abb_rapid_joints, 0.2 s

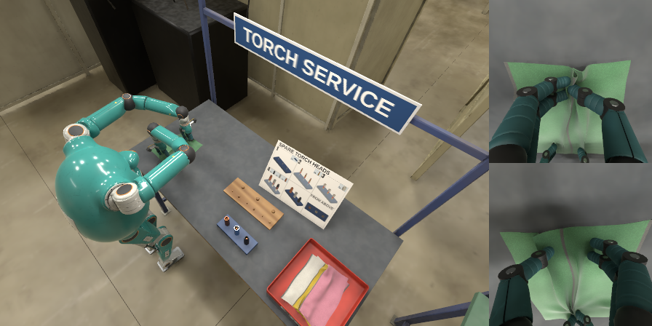R joints 92 14 -82 91 83 -82 6, 348 104 868, 0 -1 -100, 2 100 -1, 52, tips 0 -34 146, 12 37 146, -12 34 147. L joints 87 38 -81 75 -91 79 -36, 531 102 869, -1 0 -100, -2 -100 0, 0, tips 0 5 140, 12 -8 144, -12 -8 143. Torso joints 482. Base. Camera 0 -933 2166, 41 41 -82, 71 -71 0
T_ROB_R: MoveAbsJ [92.1,14.3,-81.9,90.7,82.9,-82.2,6.3], vmax, fine, tool0;
T_ROB_R: g_MoveTo 52.1;
T_ROB_R: Set_thumb [0.0,-33.9,145.6];
T_ROB_R: Set_index [11.5,36.9,146.1];
T_ROB_R: Set_middle [-11.5,33.9,146.5];
T_ROB_L: MoveAbsJ [87.1,37.7,-80.6,74.6,-91.3,78.9,-36.4], vmax, fine, tool0;
T_ROB_L: g_MoveTo 0.0;
T_ROB_L: Set_thumb [0.0,4.9,140.1];
T_ROB_L: Set_index [11.5,-7.8,143.9];
T_ROB_L: Set_middle [-11.5,-8.3,143.4];
Set_torso [482.0];
Set_base [0.0,0.0,0.0];

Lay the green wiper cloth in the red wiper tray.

T_ROB_R: MoveAbsJ [92.2,14.3,-81.9,90.8,82.9,-82.3,6.3], vmax, fine, tool0;
T_ROB_R: g_MoveTo 51.0;
T_ROB_R: Set_thumb [0.0,-34.3,145.7];
T_ROB_R: Set_index [11.5,34.6,147.0];
T_ROB_R: Set_middle [-11.5,33.7,147.2];
T_ROB_L: MoveAbsJ [87.0,37.7,-80.7,74.6,-91.4,78.8,-36.4], vmax, fine, tool0;
T_ROB_L: Set_thumb [0.0,-9.1,133.5];
T_ROB_L: Set_index [11.5,6.4,138.3];
T_ROB_L: Set_middle [-11.5,4.7,138.5];
